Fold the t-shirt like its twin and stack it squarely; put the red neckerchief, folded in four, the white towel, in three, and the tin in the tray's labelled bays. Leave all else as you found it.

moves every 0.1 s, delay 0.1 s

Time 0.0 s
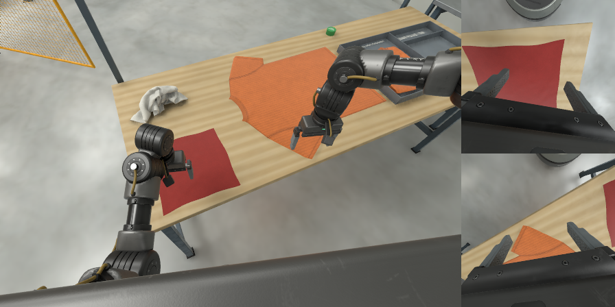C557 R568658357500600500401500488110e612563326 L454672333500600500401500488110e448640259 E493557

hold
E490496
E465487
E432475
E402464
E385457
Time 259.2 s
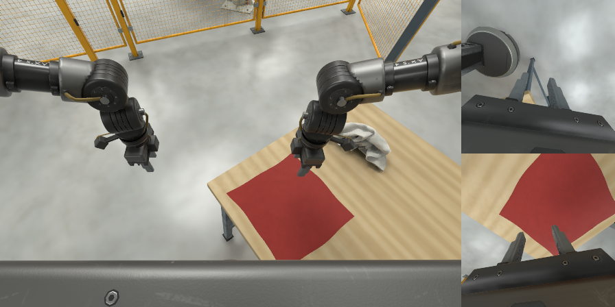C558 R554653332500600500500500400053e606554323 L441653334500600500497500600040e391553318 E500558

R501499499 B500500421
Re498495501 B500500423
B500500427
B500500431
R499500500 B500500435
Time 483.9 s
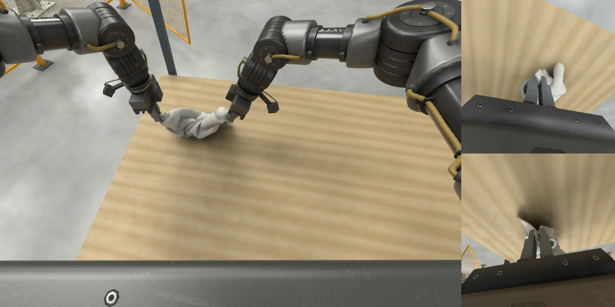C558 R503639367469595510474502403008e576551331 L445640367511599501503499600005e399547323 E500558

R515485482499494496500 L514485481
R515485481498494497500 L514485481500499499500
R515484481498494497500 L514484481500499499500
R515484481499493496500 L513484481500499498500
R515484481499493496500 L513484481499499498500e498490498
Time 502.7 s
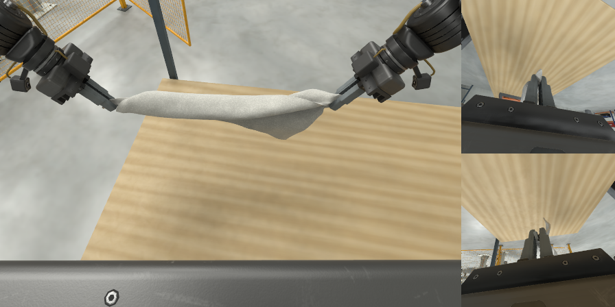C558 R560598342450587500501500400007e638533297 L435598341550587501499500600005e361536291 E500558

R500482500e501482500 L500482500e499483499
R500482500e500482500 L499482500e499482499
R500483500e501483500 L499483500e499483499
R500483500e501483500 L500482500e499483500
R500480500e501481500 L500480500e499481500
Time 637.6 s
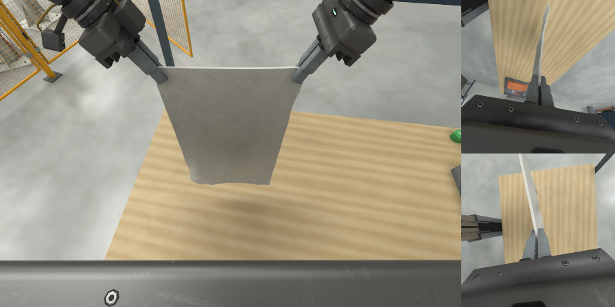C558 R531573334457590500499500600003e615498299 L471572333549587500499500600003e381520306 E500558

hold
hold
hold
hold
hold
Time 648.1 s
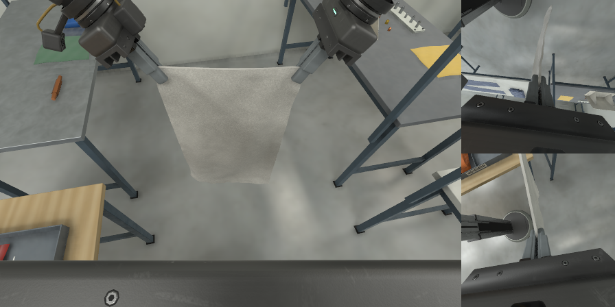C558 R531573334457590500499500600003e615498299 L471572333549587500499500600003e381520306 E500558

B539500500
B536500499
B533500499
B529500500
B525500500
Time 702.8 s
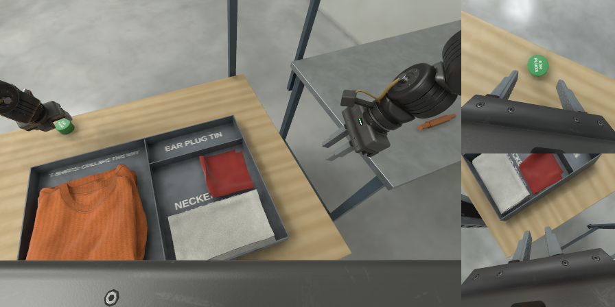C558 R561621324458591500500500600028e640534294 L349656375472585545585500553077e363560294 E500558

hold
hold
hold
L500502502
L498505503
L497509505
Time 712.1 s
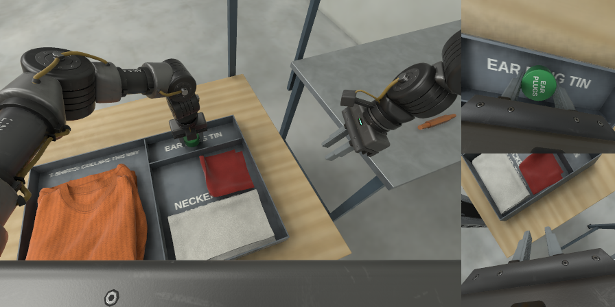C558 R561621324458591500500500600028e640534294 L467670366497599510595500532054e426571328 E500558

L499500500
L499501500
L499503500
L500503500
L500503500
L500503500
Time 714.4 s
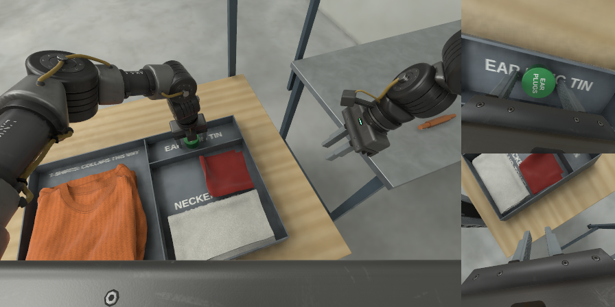C558 R561621324458591500500500600028e640534294 L467671366496600509594500533078e427572328 E500558

L500486500
L499479499
L498472499
L495467496
L492464493500499500500
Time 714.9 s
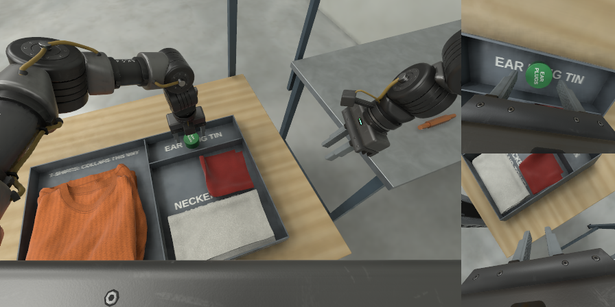C558 R561621324458591500500500600028e640534294 L465658365496599510594500533078e423565329 E500558

L485465489501498500500
L480467485501497500500e471472496
L476470481500497500500e471469495
L474470480500497501500e473466493
L473472478500496501500e473466491
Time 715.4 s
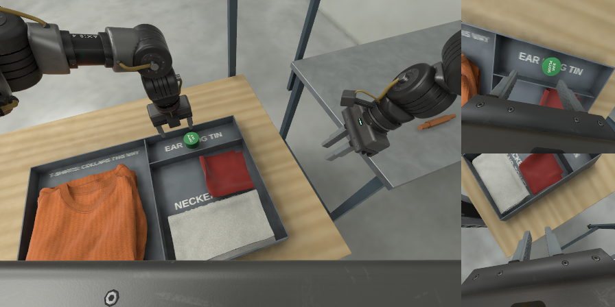C558 R561621324458591500500500600028e640534294 L456643357496599511593500537078e409550326 E500558

L473471479501496501500e473469489
L472472479500496500500e472468486
L472473479500497500500e475470485
L471475478500497501500e472476483
L470478476500496501500e470481481
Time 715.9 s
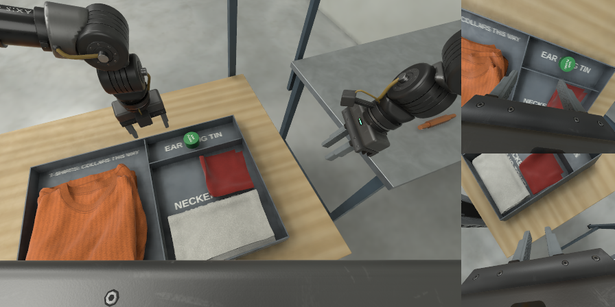C558 R561621324458591500500500600028e640534294 L441628346494599513590500543078e394535319 E500558

L469482476500496500500e473478479
L468485475500496500500e473478477
L467487474500496501500
L467488474500496501500
L466487474500496500500
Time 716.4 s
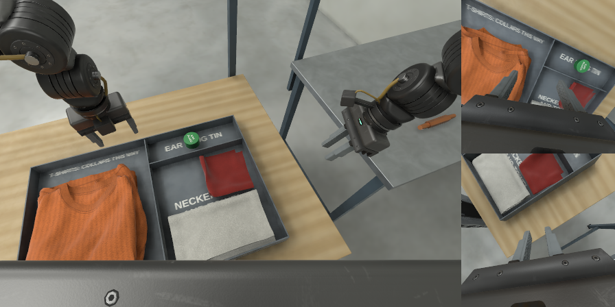C558 R561621324458591500500500600028e640535294 L423620332492599514586500550078e378526306 E500558

L466487475500496500500
L466487474500496501500
L467488474500497501500e472495465
L466488474500496501500e473491461
L467487475500496501500e475493460
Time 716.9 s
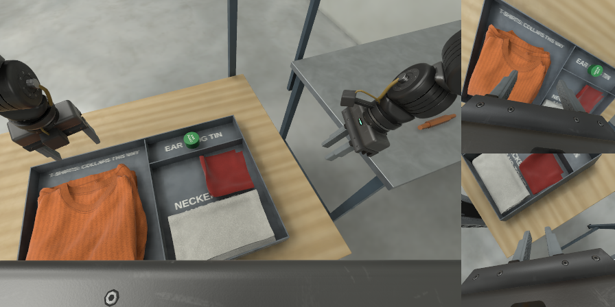C558 R561621324458591500500500600028e640534294 L405613318491599514583500556078e362524287 E500558

L467487475500496501500e474501458
L467488474500496500500e474508455
L471489477500497500500
L475491481500497501500e484508466
L481493486e491502475
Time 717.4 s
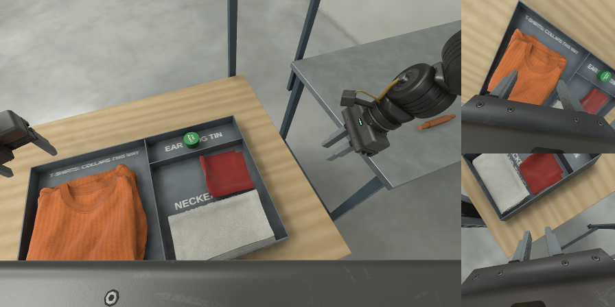C558 R561621324458591500500500600028e641534295 L390607307490599514579499561078e350527266 E500558

L487495491499498501500e495498483
L493497495e497496490
hold
L500500500500500500500
L500500500
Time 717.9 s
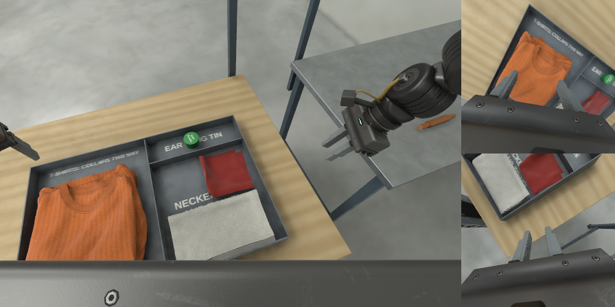C558 R561621324458591500500500600028e640534294 L388607305490599513579500562078e348527260 E500558

hold
hold
hold
hold
hold
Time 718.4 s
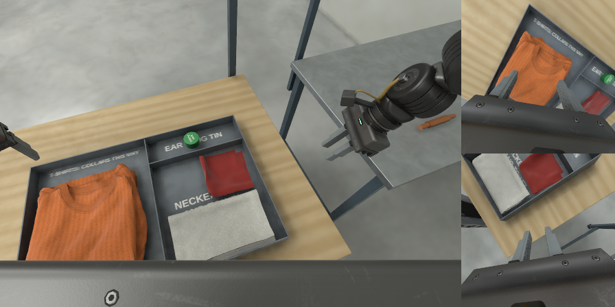C558 R561621324458591500500500600028e640534294 L388606305490599513579500562078e348527260 E500558

hold
hold
hold
hold
hold
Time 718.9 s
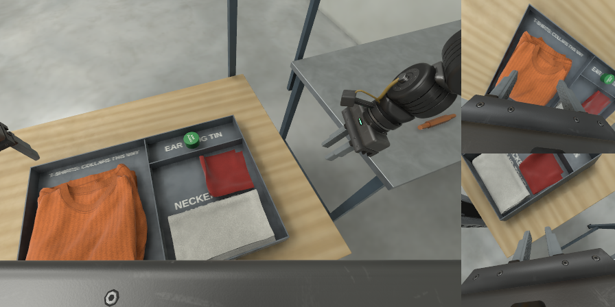C558 R561621324458591500500500600028e640534294 L388606305490599513579500562078e348527260 E500558

done
